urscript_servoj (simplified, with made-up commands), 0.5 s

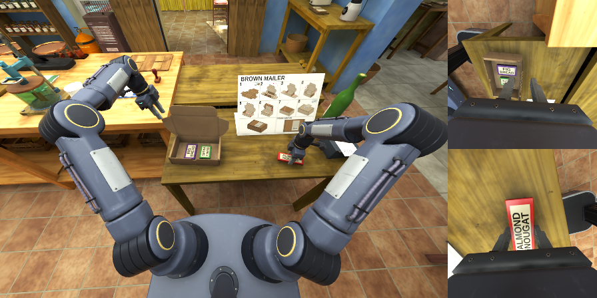R joints 18 39 1 95 -29 43 -74, 482 -340 25, 0 0 -100, -98 21 0, 49. L joints 20 44 20 50 -18 88 -96, 592 326 216, -1 -27 -96, 100 -1 -1, 34. Torso joints 585. Base. Head 2 54. Camera 48 2 704, 58 2 -82, 4 -100 0
right: servoj([0.3115, 0.6847, 0.0110, 1.6521, -0.5032, 0.7573, -1.2986])
right: rq_move(142)
left: servoj([0.3577, 0.7665, 0.3434, 0.8664, -0.3092, 1.5398, -1.6737])
left: rq_move(175)
set_torso([0.585])
set_base([0.000, 0.000, 0.0000])
set_head([0.0352, 0.9503])

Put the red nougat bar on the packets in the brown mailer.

right: servoj([0.0974, 0.6319, 0.0400, 1.7034, -0.5057, 0.8475, -1.1141])
right: rq_move(149)
set_base([0.000, 0.000, -0.0001])
set_head([0.0373, 0.9495])
